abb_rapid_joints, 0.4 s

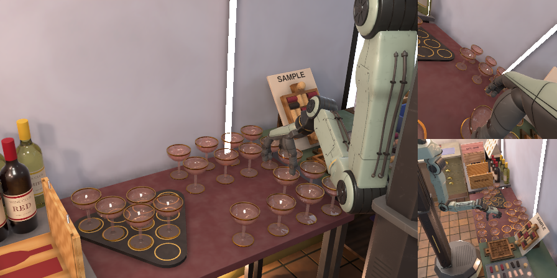R joints 25 -10 117 20 -75 -32, 475 -93 891, 0 1 -100, 99 12 0, 95, tips 19 -1 149, 31 113 150, 8 113 150, -13 48 79. Torso joints 748. Base. Camera -546 779 1638, 77 -45 -45, -50 -87 2
MoveAbsJ [25.1,-10.0,117.2,19.6,-75.4,-31.5], vmax, fine, tool0;
g_MoveTo 94.9;
Set_thumb [19.5,-1.1,148.5];
Set_index [30.6,112.7,150.3];
Set_middle [8.1,113.1,150.1];
Set_ring [-13.3,48.3,79.4];
Set_torso [748.0];
Set_base [0.0,0.0,0.0];

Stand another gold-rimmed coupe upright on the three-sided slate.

MoveAbsJ [30.6,-9.0,114.5,23.0,-76.4,-39.0], vmax, fine, tool0;
g_MoveTo 95.0;
Set_thumb [19.5,-1.0,148.6];
Set_index [31.1,112.9,150.3];
Set_ring [-13.2,48.3,79.5];
